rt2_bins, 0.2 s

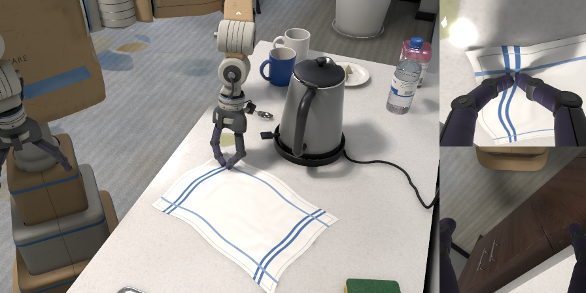R 284 11 1006, 0 0 -100, 0 100 0, 126, tips 0 -74 146, 0 74 147. L 320 439 925, 18 -17 -97, 88 47 8, 1, tips 0 11 146, 0 -6 145. Camera 1088 138 1690, -71 26 -65, 36 93 -2

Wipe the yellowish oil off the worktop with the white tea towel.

0 128 128 128 128 128 128 0 128 128 128 128 128 128 108 142 128 128 128 128 237 128 128 128 128 126 128
